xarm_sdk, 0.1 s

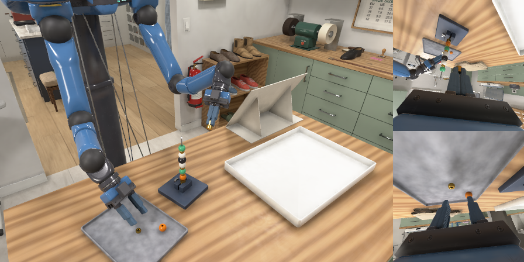R 666 -350 66, 66 15 -73, -22 97 0, 42. L 653 26 242, 27 -69 -67, 93 36 0, 5. Base. Camera 1186 -654 730, -57 64 -52, 75 67 0
right.set_servo_cartesian([666.1, -350.0, 66.0, 179.9, 43.0, -167.2])
right.set_gripper_position(381)
left.set_servo_cartesian([653.4, 25.8, 241.7, -180.0, 47.9, 111.1])
left.set_gripper_position(44)
base.move(0.0, 0.0, 0.0)

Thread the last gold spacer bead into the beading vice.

right.set_servo_cartesian([667.3, -358.6, 60.6, 180.2, 42.9, -167.2])
left.set_servo_cartesian([652.8, 26.3, 242.1, -180.0, 47.9, 111.1])
left.set_gripper_position(0)
base.move(0.1, 0.1, 0.0)
